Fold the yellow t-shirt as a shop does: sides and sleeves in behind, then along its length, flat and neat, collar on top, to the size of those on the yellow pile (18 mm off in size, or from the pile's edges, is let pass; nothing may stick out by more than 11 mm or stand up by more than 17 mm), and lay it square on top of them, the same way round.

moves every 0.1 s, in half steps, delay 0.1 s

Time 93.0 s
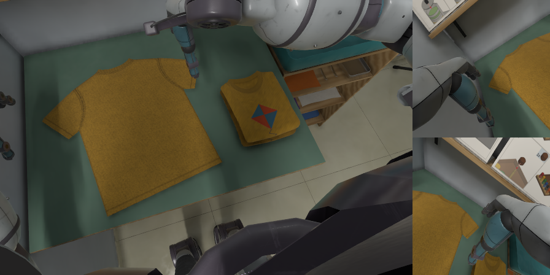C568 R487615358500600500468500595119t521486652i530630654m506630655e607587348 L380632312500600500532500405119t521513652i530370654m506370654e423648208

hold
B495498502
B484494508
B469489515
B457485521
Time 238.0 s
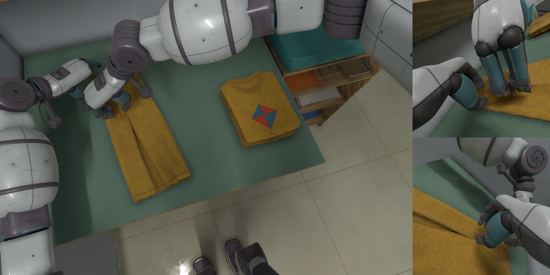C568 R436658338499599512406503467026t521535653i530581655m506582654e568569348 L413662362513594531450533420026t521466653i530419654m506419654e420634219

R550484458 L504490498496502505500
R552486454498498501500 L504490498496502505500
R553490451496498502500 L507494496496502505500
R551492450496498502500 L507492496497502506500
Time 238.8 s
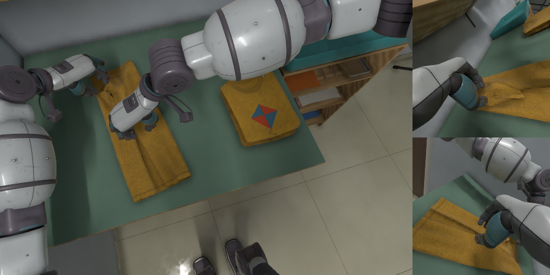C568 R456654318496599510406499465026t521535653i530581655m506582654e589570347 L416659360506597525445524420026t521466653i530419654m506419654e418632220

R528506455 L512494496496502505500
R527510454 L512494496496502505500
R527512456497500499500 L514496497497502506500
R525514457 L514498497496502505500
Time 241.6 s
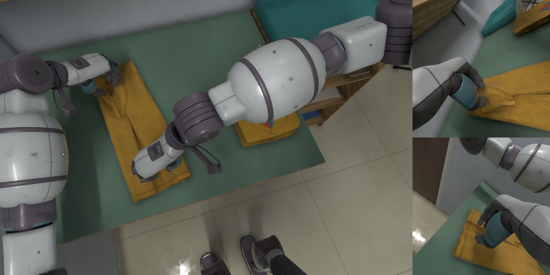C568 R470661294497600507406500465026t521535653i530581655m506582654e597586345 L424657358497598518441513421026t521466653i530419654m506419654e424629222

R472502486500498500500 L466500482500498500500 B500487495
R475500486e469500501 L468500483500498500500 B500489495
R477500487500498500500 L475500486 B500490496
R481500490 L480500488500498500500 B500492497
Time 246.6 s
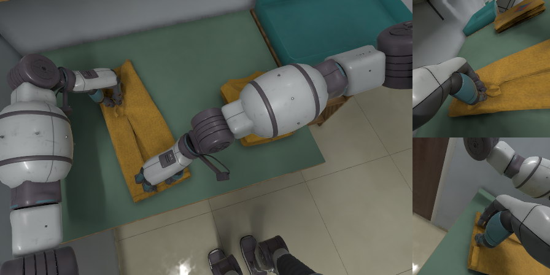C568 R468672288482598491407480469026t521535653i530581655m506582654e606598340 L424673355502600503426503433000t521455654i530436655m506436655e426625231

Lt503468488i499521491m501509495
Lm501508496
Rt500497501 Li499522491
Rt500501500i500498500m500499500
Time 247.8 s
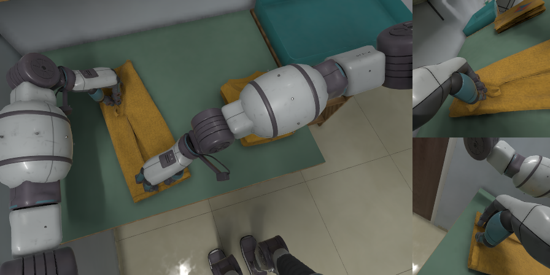C568 R468673288481598491407480469019t522539652i530578654m506580654e606598340 L425672355501600503426503432000t520453654i531439655m506438654e426625231

L507480501
L508480498504500503500
Rm500499500 L509478500504500503500
L507480501502500504500
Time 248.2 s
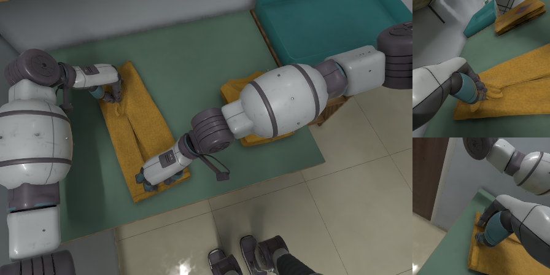C568 R468673288481598491407479469020t522538653i530578655m506580654e606598340 L426668355499600505426503432000t520453654i531439655m506438654e425625230

L507482501
L506484499501500502500
L504488500
hold
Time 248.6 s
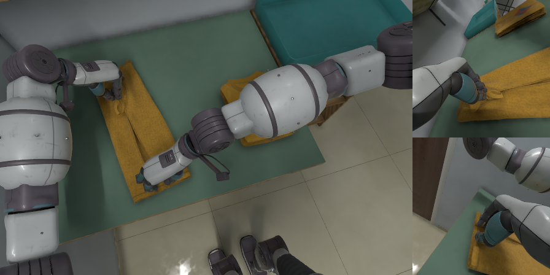C568 R468673288481598491407479469019t522538653i530578655m506579654e606598340 L428663355497600506426502433000t520453654i531439655m506438654e424624229

hold
hold
hold
L505494502501498502500
L514486504
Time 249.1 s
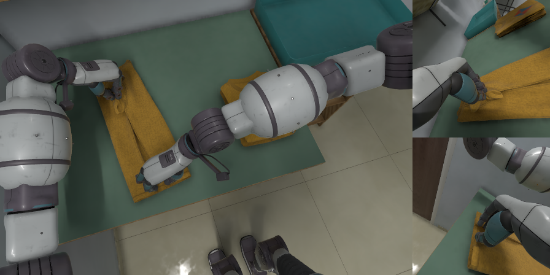C568 R468673288481598491407480469019t522538653i530578655m506579654e606598340 L428663356497600506427502432000t520453654i531439655m506438654e424624229

L519482506503496501500
L522480507
L526480506502496499500
L530478509503494501500
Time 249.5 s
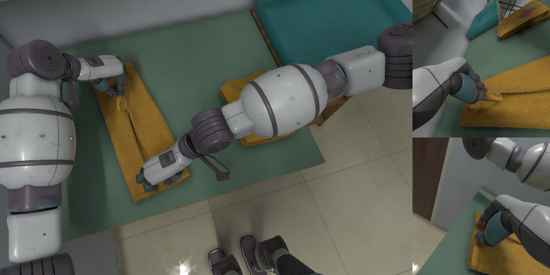C568 R468673288481598491407480469019t522538653i530578655m506579654e606598340 L432659357496600508428502431000t520453654i531439655m506438654e425625229

L534480509503494501500
L537480510503494501500
L540484511504492500500
L542486511504492500500
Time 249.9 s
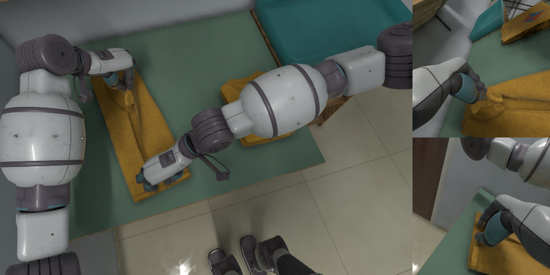C568 R468673288481598491407480469019t522538653i530578655m506579654e606598340 L441654359495599510432504427000t520453654i531439655m506438654e428627229

L545486512505492502500
L549486515505490502500e530518505
L549492515504490500500e532520505
L547496516504492500500e529518507
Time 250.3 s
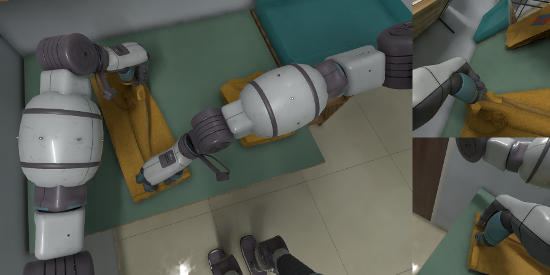C568 R468673288481598491407480469019t522538653i530578655m506579654e606598340 L451651362494599513438506422000t520453654i531439655m506438654e434630230

L544502515503492501500
L544506515503492501500
L542508516502494499500
L540512515502494499500
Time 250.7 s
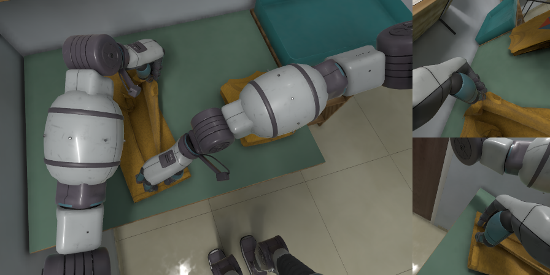C568 R468673288482598491407480469019t522539653i530578655m506579654e606598340 L461652366493599514442508419000t520453654i531439655m506438654e439634232

L536512517502494499500
L534516516502494499500
L528516514503496501500
L524516512503496501500
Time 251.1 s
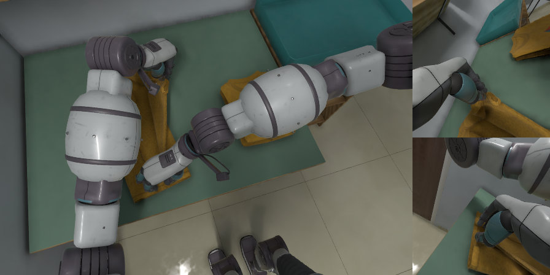C568 R468673288482598491407480469019t522539653i530578655m506579654e606598340 L467655369493599515445509417000t520453654i531439655m506438654e444635234

L522514511502496499500
L519512510
L510508506500498500500
hold
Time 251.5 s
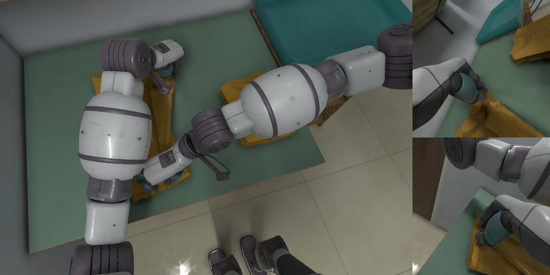C568 R468673288482598491407480469019t522539653i530578655m506579654e606598340 L472658371492598516447509416000t520453654i531439655m506438654e448637235

hold
hold
hold
R501496502501500497500
R501490502t500497500i500501500m500502500
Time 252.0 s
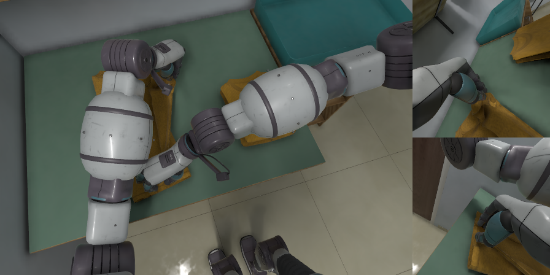C568 R468673288482598491407480469019t522539653i530578655m506579654e606598340 L472658371492598516447509415000t520453654i531439655m506438654e448637235

R501486502502500495500t500493500i500506500m500506500 L500500500
R504486503503500494500t500491500i500509500m500509500
R506490506505500493500t500492500i500508500
R509498509504500491500
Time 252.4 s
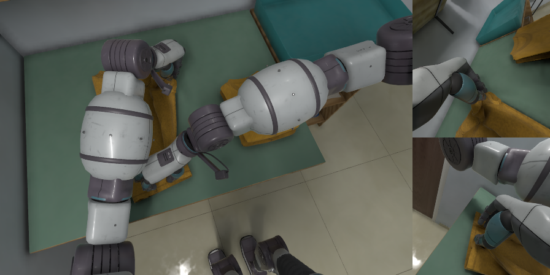C568 R469670289487599494406485468036t522529653i530586655m506587654e604596341 L472658371492598516447509415000t520453654i531439655m506438654e448637235

R512500510504500491500
R513500511502500492500m500501500
R513500511503500494500
R510498510503500496500
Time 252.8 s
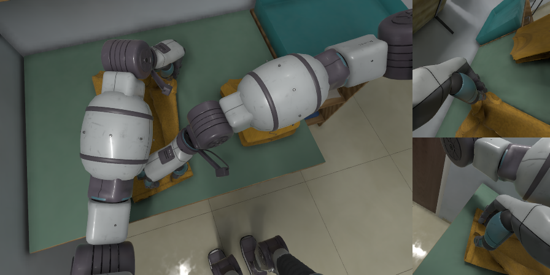C568 R472670292492600496406492468040t521528653i530588655m506588654e604593343 L472658371492598516447509415000t520453654i531439655m506438654e448637235

R507500505501500497500
R503500501
hold
hold
hold
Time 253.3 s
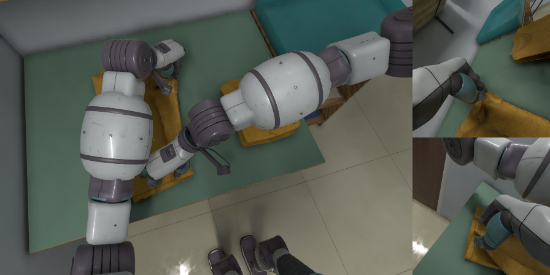C568 R473670292494600497405493468040t521528653i530588655m506588654e604593343 L472658371492598516447509415000t520453654i531439655m506438654e448637235

hold
R501504502t500503500i500496500m500497500
R501508502502500499500t500504500i500495500m500495500
R501510502501500497500t500504500i500495500
R501508502t500504500i500495500m500495500
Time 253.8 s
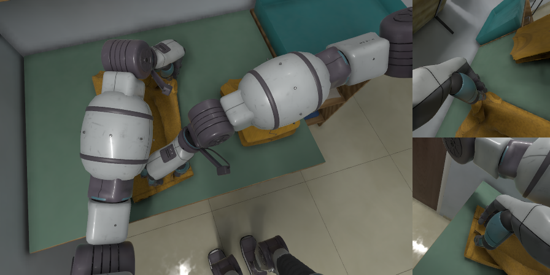C568 R473671293494600497405494468032t522531653i530583655m506584654e604593343 L472658371492598516447509415000t520453654i531439655m506438654e448637235

R503506501t500503500i500495500m500495500
R503504501502500499500t500503500i500495500m500495500
R504502503t500503500i500495500m500495500
R504500503t500504500i500495500m500495500
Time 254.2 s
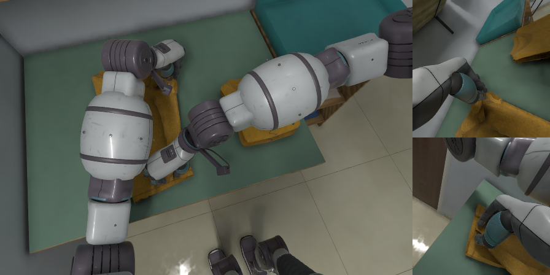C568 R474672293495600498405495468024t522534653i530578655m506579654e604593343 L472658371492598516447509415000t520453654i531439655m506438654e448637235

R504500503499500498500i500495500m500495500
R504500503t499504500i500494500m500495500
R502500504502500499500t499504500i500494500m500495500e497492504
R504500503502500499500t500504500i500494500m500495500
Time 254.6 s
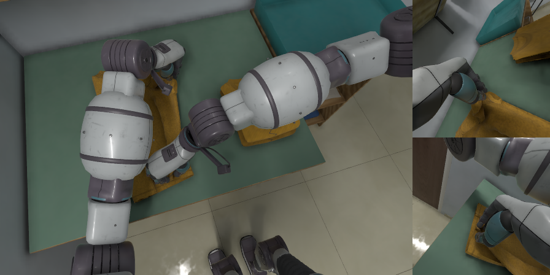C568 R475672293496600497405495468013t522538653i530571655m506573654e604593343 L472658371492598516447509415000t520453654i531439655m506438654e448637235

R504500503t500504500i500494500m500495500
Rt500504500i500494500m500495500
R504500503t500504500i500493499m500495500
R504500503t500504500m500495500
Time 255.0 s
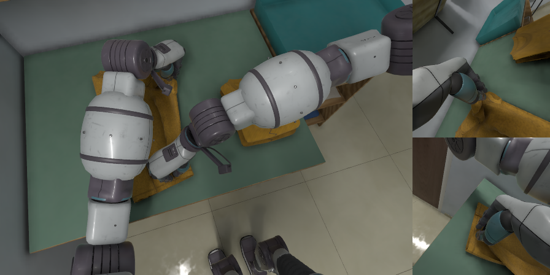C568 R475672294496600498405496468002t521543653i530565655m506567655e604592344 L472658371492598516447509415000t520453654i531439655m506438654e448637235

R503500501t500505500m500495500
Rt500506500m500496500
Rt500503499m500499499
Rt501512496i500491497m500496498
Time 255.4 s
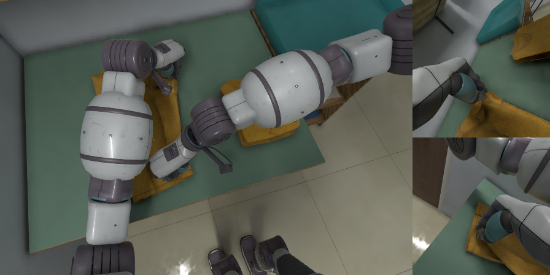C568 R476672294496600498405496468000t521545654i530563655m506561655e605591344 L472658371492598516447509415000t520453654i531439655m506438654e448637235

Rt502522493i499485494m501493497
Rt503529489i498480491m501491496
hold
hold
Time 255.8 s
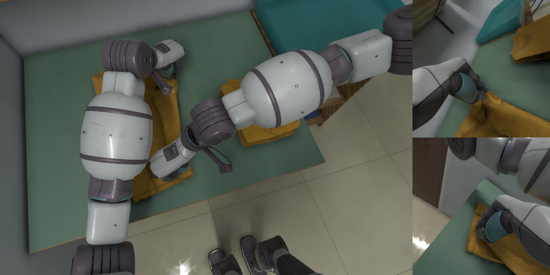C568 R476672294496600498405496468000t521546654i532562655m506559654e605591344 L472658371492598516447509415000t520453654i531439655m506438654e448637235

Ri496482492
hold
R501496502 L501500502
R505488502 L498502505
